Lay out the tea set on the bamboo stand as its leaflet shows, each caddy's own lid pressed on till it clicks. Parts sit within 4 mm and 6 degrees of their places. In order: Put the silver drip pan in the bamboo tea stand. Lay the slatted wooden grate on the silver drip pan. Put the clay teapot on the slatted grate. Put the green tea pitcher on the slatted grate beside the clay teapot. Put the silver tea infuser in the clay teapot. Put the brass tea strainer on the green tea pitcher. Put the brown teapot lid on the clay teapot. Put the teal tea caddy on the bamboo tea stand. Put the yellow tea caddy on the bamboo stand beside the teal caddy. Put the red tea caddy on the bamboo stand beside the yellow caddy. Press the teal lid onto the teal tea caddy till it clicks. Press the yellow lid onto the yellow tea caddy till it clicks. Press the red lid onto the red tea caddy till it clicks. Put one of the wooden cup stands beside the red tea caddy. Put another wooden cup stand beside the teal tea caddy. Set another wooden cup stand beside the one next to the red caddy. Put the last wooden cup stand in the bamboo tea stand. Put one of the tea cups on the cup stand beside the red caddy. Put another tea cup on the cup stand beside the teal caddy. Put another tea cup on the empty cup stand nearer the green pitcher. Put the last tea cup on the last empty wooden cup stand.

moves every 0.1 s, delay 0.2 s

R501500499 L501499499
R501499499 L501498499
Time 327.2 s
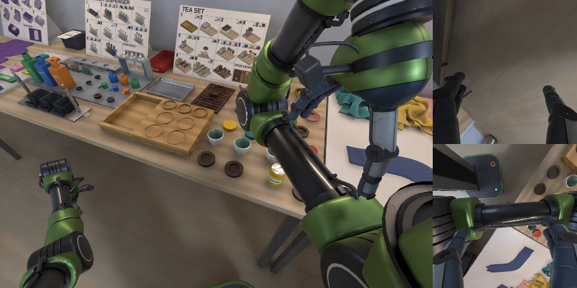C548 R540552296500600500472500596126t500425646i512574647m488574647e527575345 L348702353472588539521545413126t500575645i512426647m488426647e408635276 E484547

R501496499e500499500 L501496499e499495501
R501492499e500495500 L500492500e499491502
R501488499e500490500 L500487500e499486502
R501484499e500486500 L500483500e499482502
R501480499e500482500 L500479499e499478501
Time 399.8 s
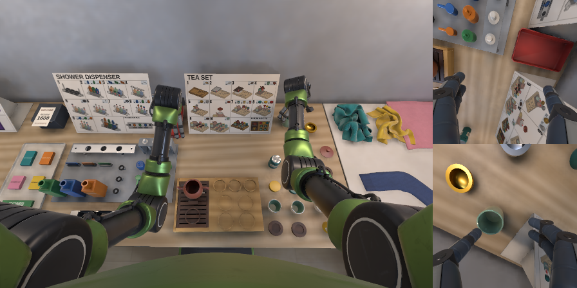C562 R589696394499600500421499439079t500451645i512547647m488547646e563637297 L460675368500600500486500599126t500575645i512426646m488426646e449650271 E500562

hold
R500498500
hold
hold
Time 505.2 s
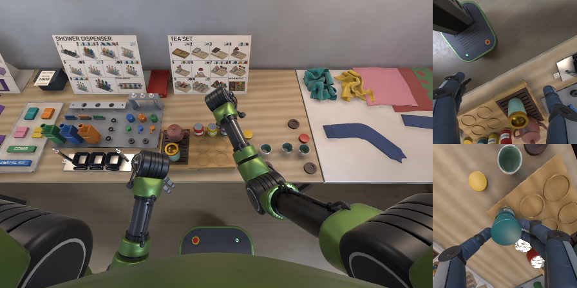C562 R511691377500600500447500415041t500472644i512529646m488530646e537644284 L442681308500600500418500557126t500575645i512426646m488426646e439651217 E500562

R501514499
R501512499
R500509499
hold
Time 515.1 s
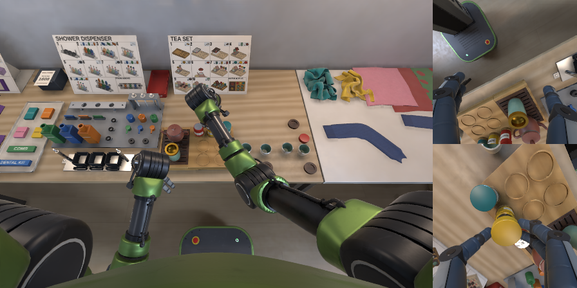C562 R495687377500600500447500415041t500472645i512529646m488530647e529639287 L442681308500600500418500557126t500575645i512426646m488426646e439651217 E500562

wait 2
R501503499
R501508500
R502514500
R502519500
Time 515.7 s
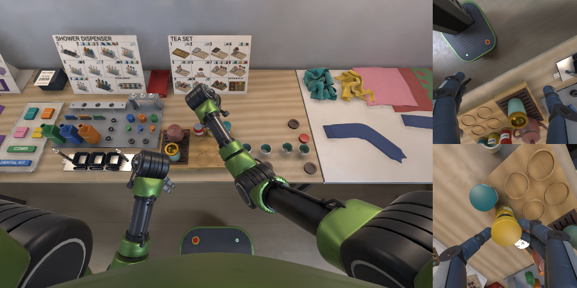C562 R495688377500600500447500415041t500472645i512529646m488530647e529639287 L442681308500600500418500557126t500575645i512426646m488426646e439651217 E500562

R502520500
R501518499
R501516499
R500514499
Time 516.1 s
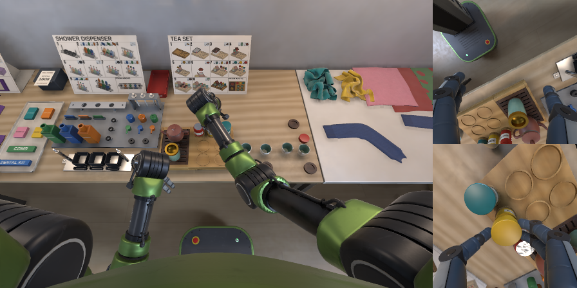C562 R495694377500600500447500415041t500472645i512529646m488530647e529639287 L442681308500600500418500557126t500575645i512426646m488426646e439651217 E500562

R501512499
R500509499
hold
hold
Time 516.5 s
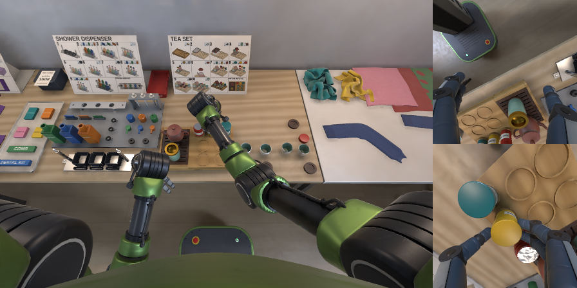C562 R495697377500600500447500415040t500472645i512529646m488530646e529639288 L442681308500600500418500557126t500575645i512426646m488426646e439651218 E500562

hold
R500500500500500500500
hold
hold
hold
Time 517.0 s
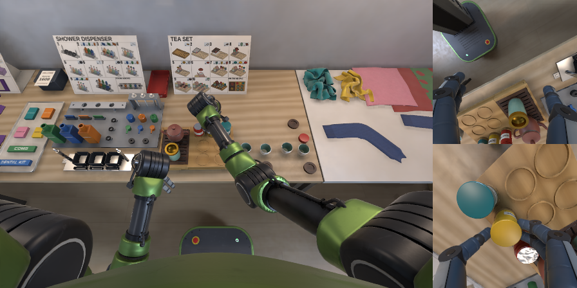C562 R495697378500600500447500415040t500471645i512528646m488529646e529639288 L442681308500600500418500557126t500575645i512426646m488426646e439651218 E500562

hold
R501499499500500500500
hold
hold
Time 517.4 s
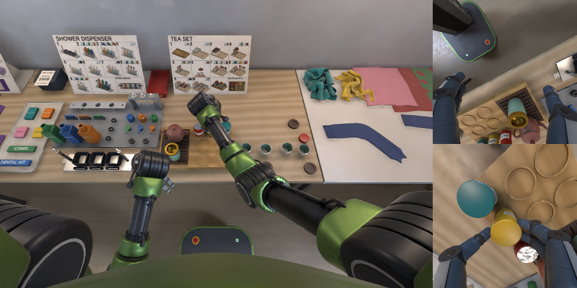C562 R495697377500600500447500415040t500471645i512528646m488529646e529639288 L442681308500600500418500557126t500575645i512426646m488426646e439651218 E500562

hold
hold
hold
hold
hold
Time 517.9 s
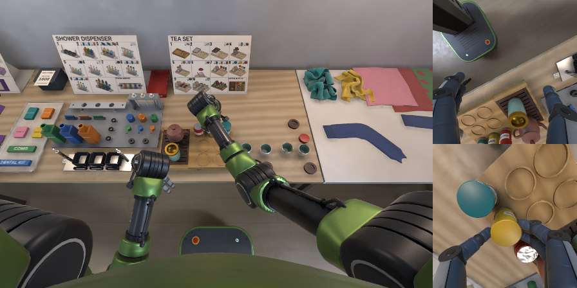C562 R495697377499600499447499415040t500472645i512528646m488530646e529639288 L442681308500600500418500557126t500575645i512426646m488426646e439651217 E500562

hold
R501499499500500500500t500515496i500488497m500487497
Rt500503500i500497500m500497500
Rt500499500i500501500m500501500
Rt500498500i500502500m500502500
Rt500497500i500503500m500503500
Rt500495500i500505500m500505500
Rt500493500i500507500m500506500
Ri500505500m500504500
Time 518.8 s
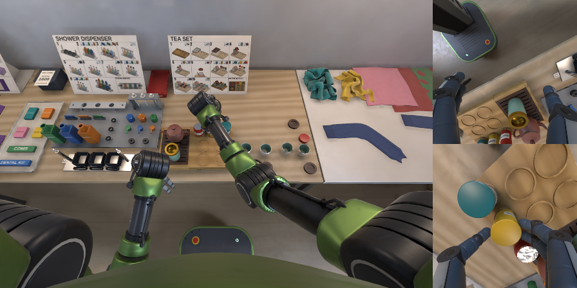C562 R495697377499600499447499415047t500468645i512531646m488532646e529639288 L442681308500600500418500557126t500575645i512426646m488426646e439651217 E500562

hold
hold
R500498499
R501494499501500500500
R504485498501501500500
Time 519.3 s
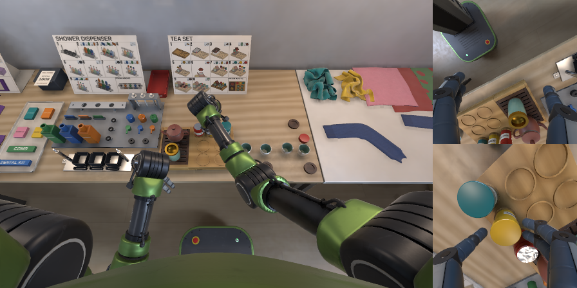C562 R495697377499600499447499415058t500462645i512537646m488537646e529639288 L442681308500600500418500557126t500575645i512426646m488426646e439651217 E500562

R513471498501504500500
R527462498500507500500
R545464497500509500500
R561472497500511500500
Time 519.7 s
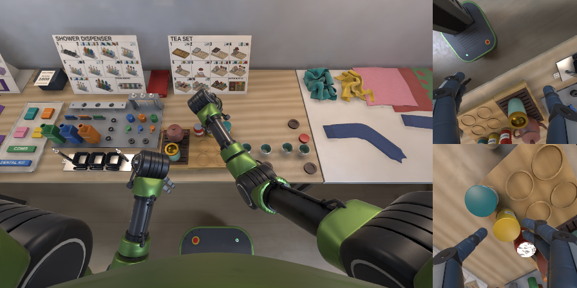C562 R497692377499600500445500416059t500462645i512537646m488537646e530640287 L442681308500600500418500557126t500575645i512426646m488426646e439651217 E500562

R570483496500511500500
R575490496500511499500
R576495496499510499500
R576497496500510499500
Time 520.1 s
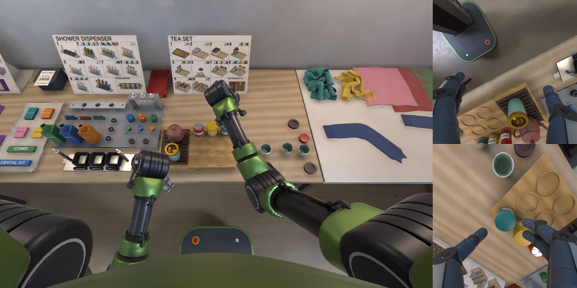C562 R512683376499600501437500422059t500462645i512537646m488537646e537643285 L442681308500600500418500557126t500575645i512426646m488426646e439651217 E500562

R576499496500510500500
R576499496500510500500
R576500496500510500500
R576500496500510499500
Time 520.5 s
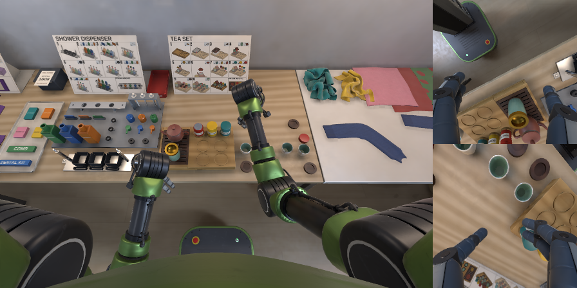C562 R539682375499600500428500431059t500462645i512537646m488537646e545646281 L442681308500600500418500557126t500575645i512426646m488426646e439651217 E500562

R576500496500510499500
R576499496500510499500
R576499496500510499500
R576500496500510499500
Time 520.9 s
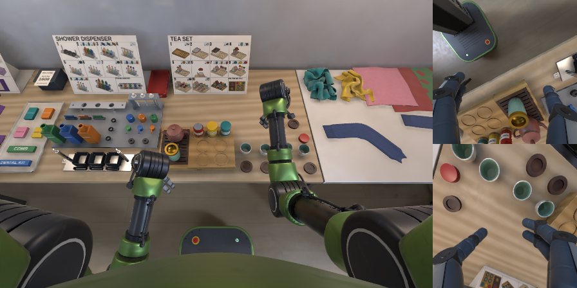C562 R563682375499600500420500439059t500462645i512537646m488537646e553647280 L442681308500600500418500557126t500575645i512426646m488426646e439651217 E500562

R575504496500511499500
R574511496500512499500
R570522496500512499500
R563534497500513499500
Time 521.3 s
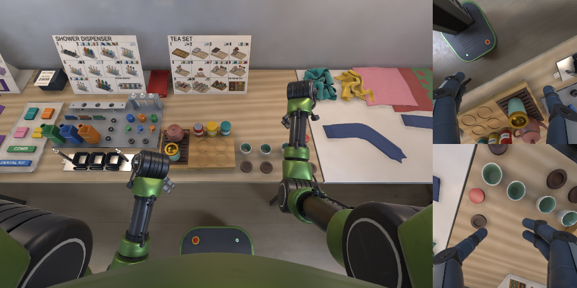C562 R585683374500600500415500448059t500462645i512537646m488537646e560647281 L442681308500600500418500557126t500575645i512426646m488426646e439651217 E500562

R550548497500513500500
R537555497500512500500
R521551498501510499500
R510539498501507499500
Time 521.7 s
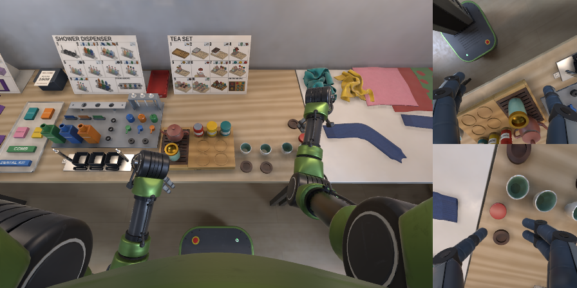C562 R607695373499600499408499462059t500462645i512537646m488537646e566645284 L442681308500600500418500557126t500575645i512426646m488426646e439651217 E500562

R503523499
hold
hold
hold
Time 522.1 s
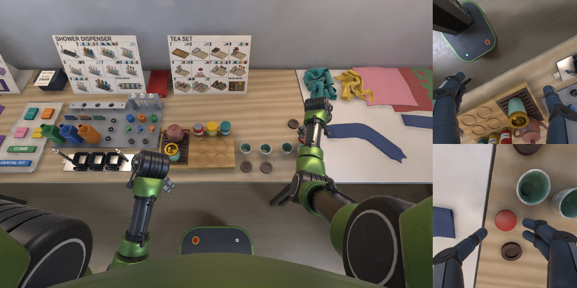C562 R611707373500600500405500469059t500462645i512537646m488537646e568644285 L442681308500600500418500557126t500575645i512426646m488426646e439651217 E500562

hold
R499499499
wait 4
R499499499
hold
hold
R499502500t500495500i500505500m500505500
R498507500
R498515500
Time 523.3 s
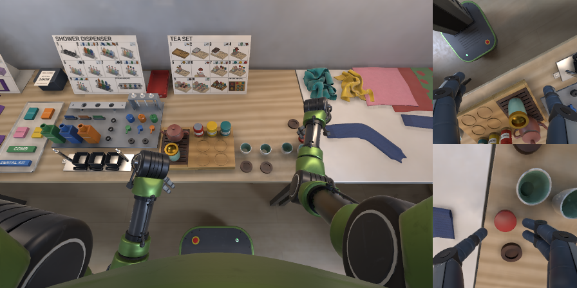C562 R611707373500600500405500469059t500462645i512537646m488537646e568644285 L442681308500600500418500557126t500575645i512426646m488426646e439651217 E500562

R498521499
R498523499
R499522499
R499517499
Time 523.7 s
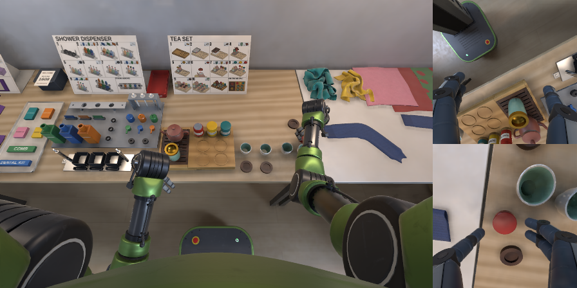C562 R611711373500600500405500469068t500457645i512542646m488542646e568643286 L442681308500600500418500557126t500575645i512426646m488426646e439651217 E500562

R500512499
R500506499
hold
hold
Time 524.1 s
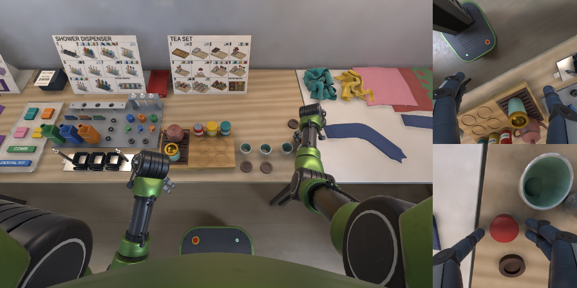C562 R611718373500600500405500469068t500457645i512542646m488542646e569643287 L442681308500600500418500557126t500575645i512426646m488426646e439651217 E500562

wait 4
Rt500505500i500495500m500495500
hold
Rt500505500i500495500m500495500
Rt500505500i500495500m500495500
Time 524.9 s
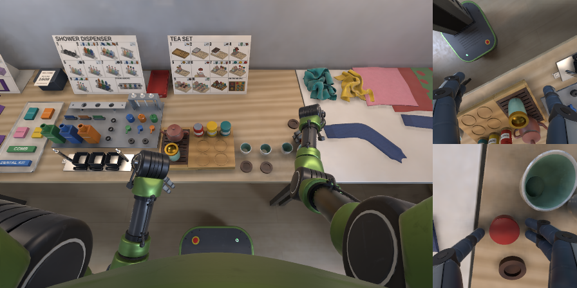C562 R611718373500600500405500469067t500458645i512541646m488541646e569642287 L442681308500600500418500557126t500575645i512426646m488426646e439651217 E500562

Rt500505500i500495500m500495500
Rt500505500i500495500m500495500
Rt500505500i500496500m500495500
Rt500504500i500496500m500495500
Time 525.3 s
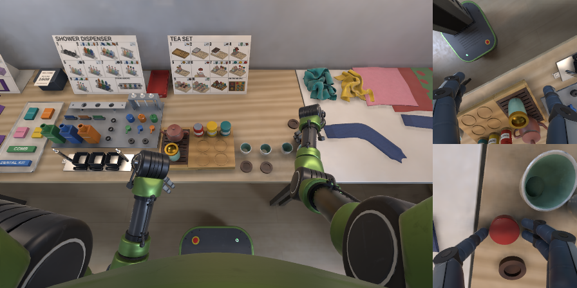C562 R611718373500600500405500469054t500464645i512535646m488535646e569642287 L442681308500600500418500557126t500575645i512426646m488426646e439651217 E500562

Rt500504500i500496500m500495500
Rt500499500i500496500m500499500
R499494499t500508498i500495499m500495499
R499486499t500517495i500489497m500488497
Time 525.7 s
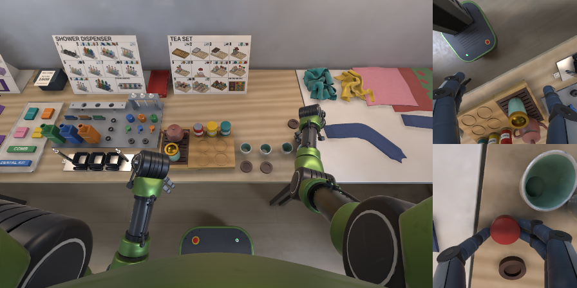C562 R611718373500600500405500469045t500468645i512531646m488530647e569642287 L442681308500600500418500557126t500575645i512426646m488426646e439651217 E500562

R499468499500497499500t500525492i500483496m500482495
R497451499500494499500
R491438499500491500500i500481495m500481495
R484432499500488500500
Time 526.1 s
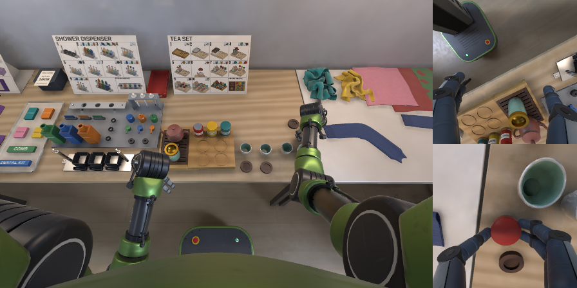C562 R610713373500600500405500468042t500471644i512530646m488529646e568643286 L442681308500600500418500557126t500575645i512426646m488426646e439651217 E500562

R471435499500487500500
R459441500500486500500
R446454500499486500500
R437466500499486501500
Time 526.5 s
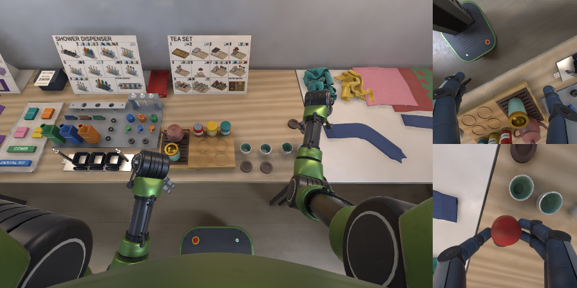C562 R605692374501600501410501456041t500471644i512530646m488529646e566645283 L442681308500600500418500557126t500575645i512426646m488426646e439651217 E500562

R431479500499487501500
R428488501500487501500
R426495500500488500500
R426498501500489500500
